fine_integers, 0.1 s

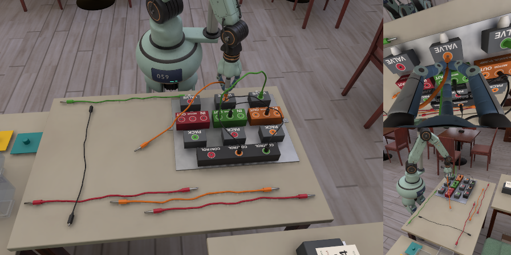R 258 266 107, 0 0 -100, 60 80 0, 5, tips 0 -10 147, 9 5 147, -10 6 147. Base. Camera 1131 138 884, -65 -1 -76, -3 100 1
25842,26554,10748,-9963,-29792,-23,534,0,-977,14743,907,544,14725,-1007,588,14706,0,0,0

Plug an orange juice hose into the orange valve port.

25842,26553,9748,-9964,-29789,-10,133,0,823,13743,-1193,-756,13225,1093,-612,13306,2,10,0
